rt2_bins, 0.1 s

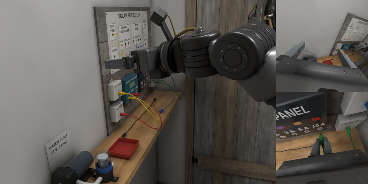R 660 -458 145, 66 -1 -75, 1 -100 2, 14. L 449 430 446, 90 -41 -15, -41 -91 -1, 110. Base. Camera 210 959 553, 36 -88 -31, -93 -36 -6

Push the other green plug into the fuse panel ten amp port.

0 128 128 128 128 128 128 255 128 128 128 128 128 128 0 128 128 128
